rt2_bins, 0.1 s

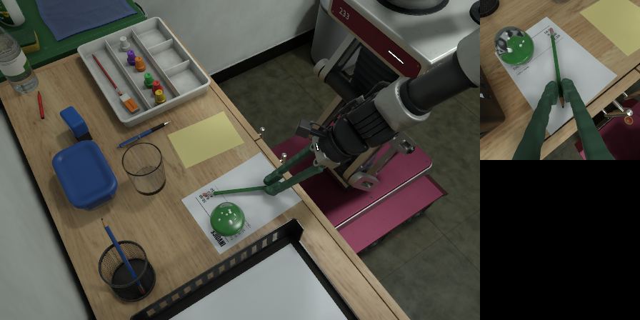R 488 150 27, 56 -30 -77, -46 -89 1, 5. Camera 785 486 799, -29 -46 -84, -84 54 0

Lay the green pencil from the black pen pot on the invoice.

0 128 128 126 128 128 128 255
